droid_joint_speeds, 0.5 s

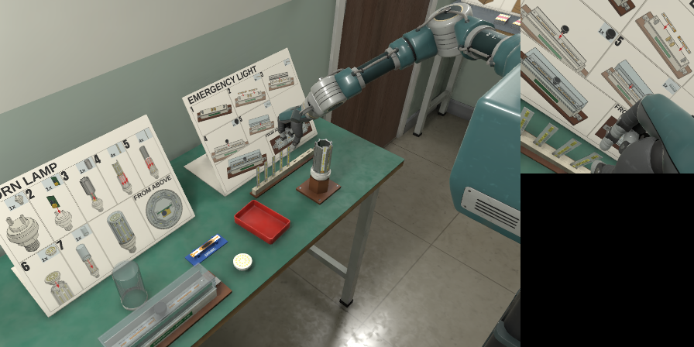R joints 82 37 -112 91 41 -49 81, 617 -113 110, -1 1 -100, 100 0 -1, 5, tips 15 33 124, 15 61 126, 6 44 74, -10 40 66, -21 39 59. Torso joints 801. Base. Camera -30 674 874, 53 -54 -66, -72 -70 0

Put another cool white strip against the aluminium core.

[-0.05, -0.02, 0.00, -0.05, -0.04, 0.03, 0.02, 0.95, 0.000, 0.000, 0.000, 0.000, -0.003, 0.000, 0.000, 0.000, 0.000, 0.000, 0.000, 0.000, 0.000, 0.000, 0.000, -0.002, 0.000, 0.000, 0.000]
